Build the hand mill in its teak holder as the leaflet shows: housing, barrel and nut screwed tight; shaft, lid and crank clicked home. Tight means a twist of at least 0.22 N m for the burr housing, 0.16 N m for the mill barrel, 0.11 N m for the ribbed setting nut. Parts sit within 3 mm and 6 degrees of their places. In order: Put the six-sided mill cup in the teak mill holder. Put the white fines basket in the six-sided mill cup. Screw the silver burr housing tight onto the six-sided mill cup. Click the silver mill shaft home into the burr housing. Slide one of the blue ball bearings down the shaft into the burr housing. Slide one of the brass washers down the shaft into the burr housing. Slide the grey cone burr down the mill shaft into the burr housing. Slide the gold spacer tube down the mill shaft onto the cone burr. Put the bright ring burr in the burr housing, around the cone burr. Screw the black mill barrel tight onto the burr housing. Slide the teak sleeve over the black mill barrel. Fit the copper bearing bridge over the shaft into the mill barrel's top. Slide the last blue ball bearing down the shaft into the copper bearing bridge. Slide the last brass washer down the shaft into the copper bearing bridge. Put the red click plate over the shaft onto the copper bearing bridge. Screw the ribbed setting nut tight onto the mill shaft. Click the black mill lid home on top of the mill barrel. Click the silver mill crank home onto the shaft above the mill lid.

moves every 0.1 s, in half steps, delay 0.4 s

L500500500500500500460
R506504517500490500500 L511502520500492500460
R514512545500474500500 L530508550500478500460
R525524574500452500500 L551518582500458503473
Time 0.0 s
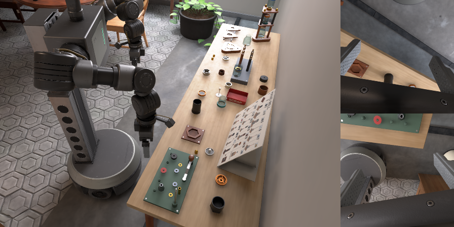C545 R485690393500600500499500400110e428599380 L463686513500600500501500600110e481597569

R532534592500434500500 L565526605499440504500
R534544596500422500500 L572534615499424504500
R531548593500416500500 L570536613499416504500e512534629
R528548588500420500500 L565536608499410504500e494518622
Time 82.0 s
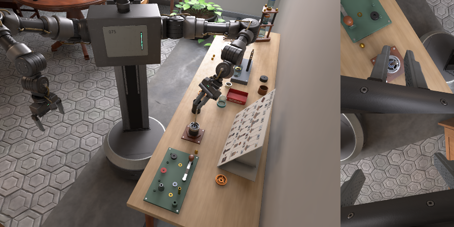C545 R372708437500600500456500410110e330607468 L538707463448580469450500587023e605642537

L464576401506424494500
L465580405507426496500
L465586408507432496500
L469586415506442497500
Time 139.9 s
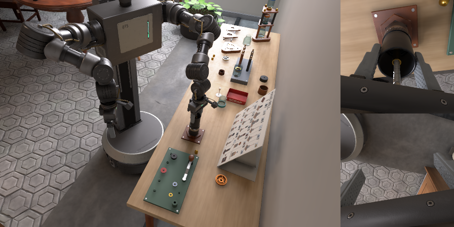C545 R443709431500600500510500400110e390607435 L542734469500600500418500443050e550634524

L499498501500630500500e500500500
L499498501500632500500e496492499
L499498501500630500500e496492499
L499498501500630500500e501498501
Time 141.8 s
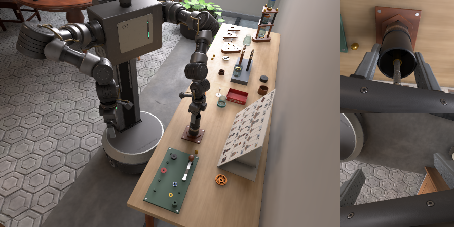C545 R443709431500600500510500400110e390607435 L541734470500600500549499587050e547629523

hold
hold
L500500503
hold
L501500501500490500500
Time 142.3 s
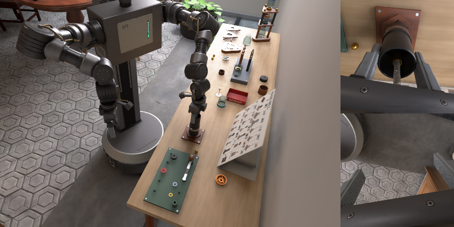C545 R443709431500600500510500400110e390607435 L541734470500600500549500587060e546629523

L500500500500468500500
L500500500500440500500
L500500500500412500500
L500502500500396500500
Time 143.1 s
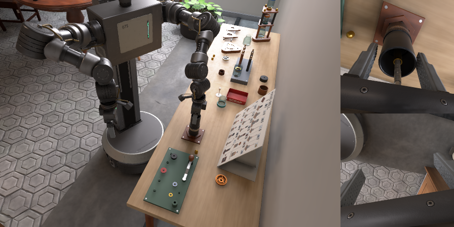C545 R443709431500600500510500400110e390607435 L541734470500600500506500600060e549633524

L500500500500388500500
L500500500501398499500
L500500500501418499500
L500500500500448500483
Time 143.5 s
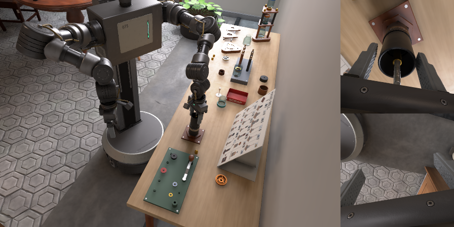C545 R443709431500600500510500400110e390607435 L541734469500600500435500576060e552638525

hold
L500500500500494500500
hold
hold
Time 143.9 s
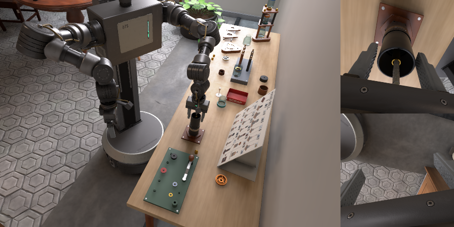C545 R443709431500600500510500400110e390607435 L541734469500600500402500522060e553643525

hold
L499500501500512500492
L499500501500534500500
L499502501500564500500
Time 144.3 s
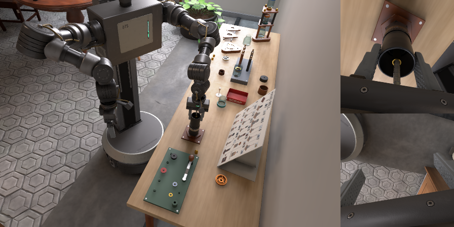C545 R443709431500600500510500400110e390607435 L541734469500600500401500516051e553643525

L499502501500592500500
L499500501500608500500
L499500501500616500500
L499500501500618500500
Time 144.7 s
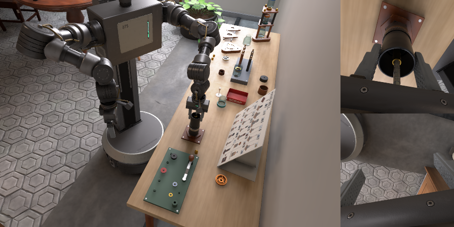C545 R443709431500600500510500400110e390607435 L541734469500600500407500537050e553641525

L499500501500620500500
L499500501500608500500
L500502500500590500500
L503502500500558500500
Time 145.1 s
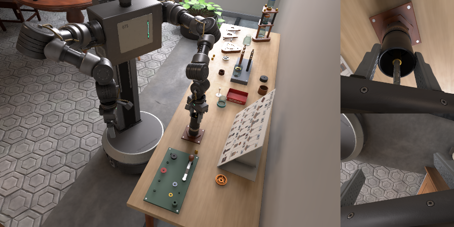C545 R443709431500600500510500400110e390607435 L541734470500600500458500591050e551636524

L501500499500530500500
hold
hold
hold
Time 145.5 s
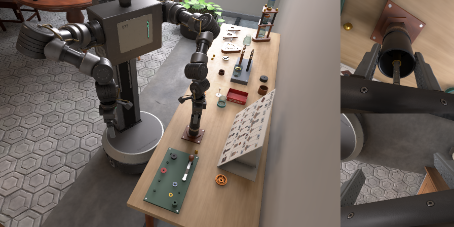C545 R443709431500600500510500400110e390607435 L541734470500600500515500599052e549632524

L500502500500504500510
hold
hold
L501500499
L500492500
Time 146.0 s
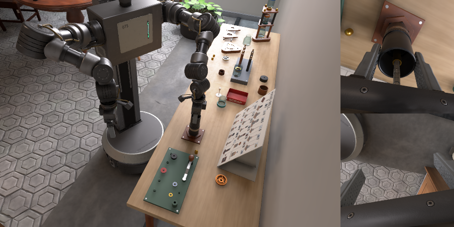C545 R443709431500600500510500400110e390607435 L541734470500600500518500598051e548632524

L500460500
L504424501500498500500
L527402507500488503500
L552404519501476504500
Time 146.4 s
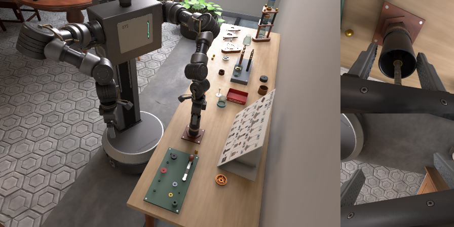C545 R443709431500600500510500400110e390607435 L541734470500600500520500598061e548632523

L588436537501462507500
L609470553500450508500
L621500565500440511500
L617510570499432513510
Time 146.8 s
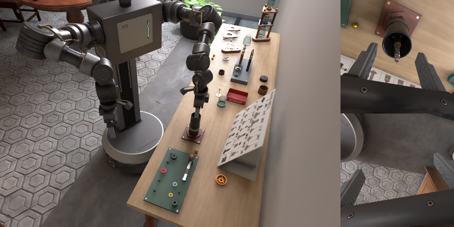C545 R443709431500600500510500400110e390607435 L545717471499600500512500599061e551621528

L617516572496426513500
L614520572493422513500
L613524574493418513500
L613526574490414513500
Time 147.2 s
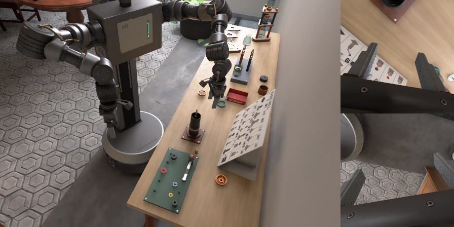C545 R443709431500600500510500400110e390607435 L570715485491600497468500595068e568621543

L613528574487410510500
L613530577486410508500
L612530575486410506500
L613530577484410504500
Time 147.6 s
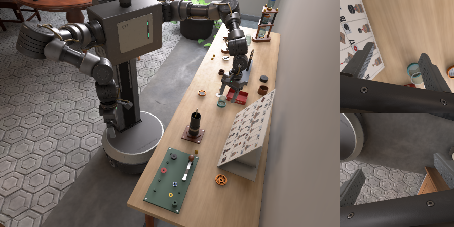C545 R443709431500600500510500400110e390607435 L589719497487598487427500568071e584628564

L613532577483410500500
L613534582484412499500
L613536585484414496500
L613536585486418494500e507532572
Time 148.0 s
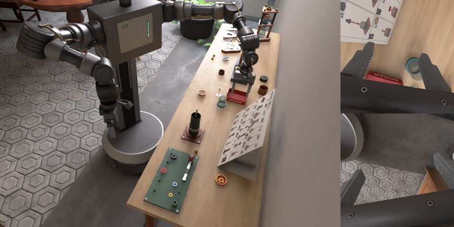C545 R443709431500600500510500400110e390607435 L611725512496596471401500513071e593637587

L611538587487422493500e500532557
L609538589489426491500e500530542
L604540591490434490500
L602542594493440490500
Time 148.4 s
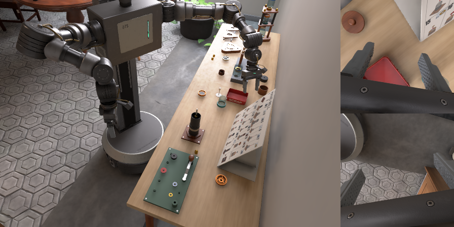C545 R443709431500600500510500400110e390607435 L634732529517592465410500456071e595645605

L596544596494448491500
L587542591496460493500
L568538582497478494500
L546532564500492497500
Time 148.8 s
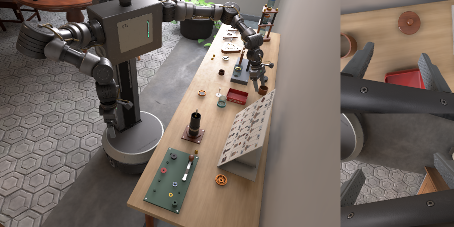C545 R443709431500600500510500400110e390607435 L654740548537589472440500420071e594651612

L524520541
L508510517
hold
hold
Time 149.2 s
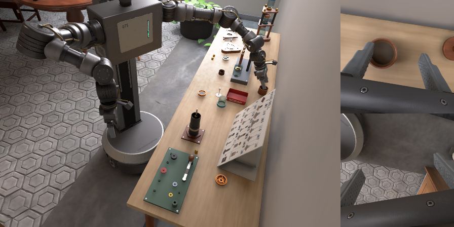C545 R443709431500600500510500400110e390607435 L669748566545587478457500410071e594657614

hold
hold
hold
hold
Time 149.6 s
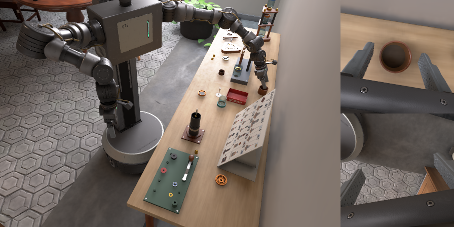C545 R443709431500600500510500400110e390607435 L669749567545587479457500410071e594658614

L499502499
hold
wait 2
L499522501500490500500
L496546501500482500500
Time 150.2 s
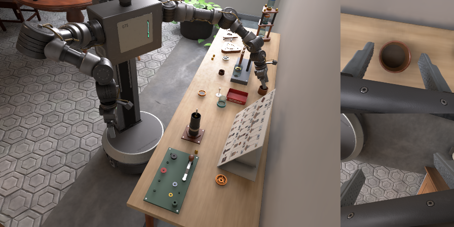C545 R443709431500600500510500400110e390607435 L669749567545587479456500410071e594659614

L496554499500486500500
L500544500
L500524500
hold
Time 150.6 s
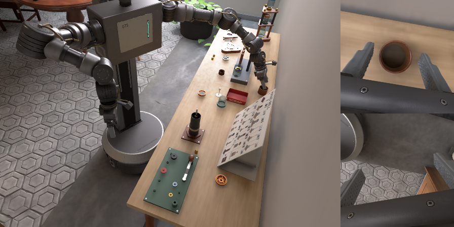C545 R443709431500600500510500400110e390607435 L669753567546587481462500408071e593661612

hold
L499498501500498500483
hold
hold
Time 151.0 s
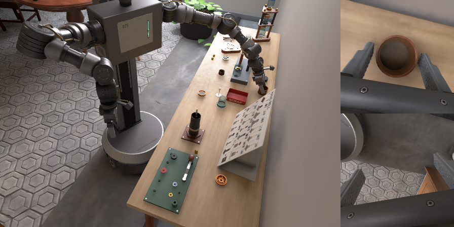C545 R443709431500600500510500400110e390607435 L669759567547587482464500407071e593665609

hold
hold
L500500500
L500500500500502500495
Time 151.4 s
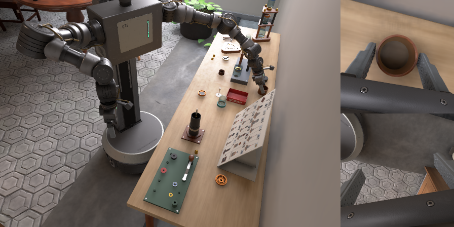C545 R443709431500600500510500400110e390607435 L669759567547587482465500406058e593665609

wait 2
L489480491
L473458479500502500500
L446442457500506500500
L422438442500510500500
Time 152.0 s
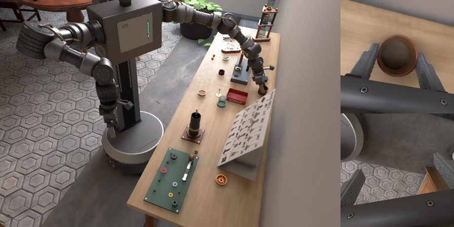C545 R443709431500600500510500400110e390607435 L669759567547587482464500407058e593665609

L408440430500514500500
L403442428499514501500
L400444425499516501500
L400446425501518501500e504470487
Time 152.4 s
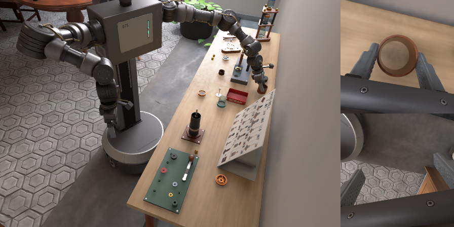C545 R443709431500600500510500400110e390607435 L662751561546587481462500408058e593658615

L400448422501518501500e506470472
L397450419500520500500
L397454422500520500500
L398454423501520501500
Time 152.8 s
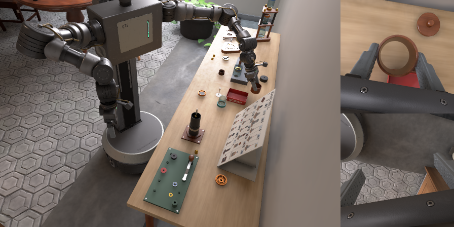C545 R443709431500600500510500400110e390607435 L643740547544586476453500412058e594652617

L398452423500520503500
L398454423501520501500e500472429
L397456422500522500500e496468425
L396456420500522500500
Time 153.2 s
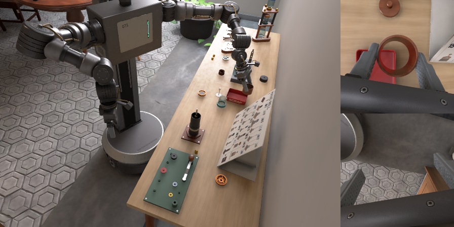C545 R443709431500600500510500400110e390607435 L623730532541586470441500419058e595648609

L396458423500520500500
L396456420500520500500
L397460422500518500500
L394462422501518501500e468462399
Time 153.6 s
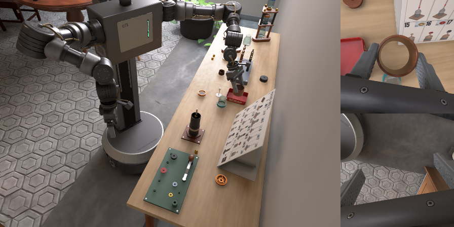C545 R443709431500600500510500400110e390607435 L603721516536586465430500428058e594642595

L394462422501518501500e458444398
L394464422500518500500e449444398
L394466422499516501500e444458401
L394472422499514501500e435454404
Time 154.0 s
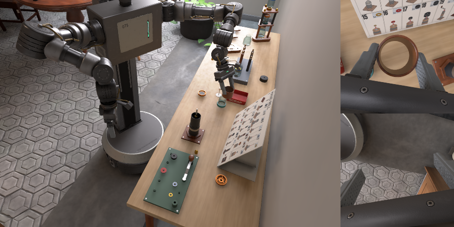C545 R443709431500600500510500400110e390607435 L581712499531586460421500439058e590637576

L397476422499510501500e427458404
L403486428500508500500e427472412
L418500440
L438514455
